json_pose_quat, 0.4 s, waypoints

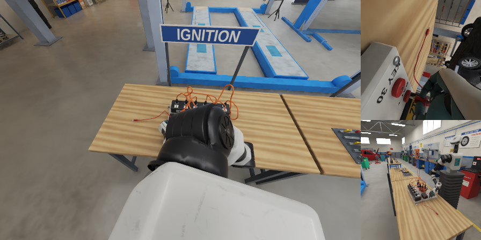R 203 -463 61, -12 -87 -49, 99 -14 1, 2, tips 18 33 107, 18 55 109, 6 45 63, -10 43 56, -22 42 51. Base. Head -73 55. Camera 10 -73 736, 17 -54 -82, -95 -30 0
{"arm": {"position": [0.203, -0.463, 0.061], "rotation": [0.335, 0.652, 0.564, -0.381], "gripper": 0.002, "thumb": [0.018, 0.033, 0.107], "index": [0.018, 0.055, 0.109], "middle": [0.006, 0.045, 0.063], "ring": [-0.010, 0.043, 0.056], "little": [-0.022, 0.042, 0.051]}, "base": [0.000, 0.000, 0.000], "head": [-1.267, 0.961]}

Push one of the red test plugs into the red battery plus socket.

{"arm": {"position": [0.202, -0.463, 0.061], "gripper": 0.000, "thumb": [0.018, 0.041, 0.102], "index": [0.021, 0.043, 0.101], "ring": [-0.011, 0.043, 0.055], "little": [-0.021, 0.041, 0.051]}}
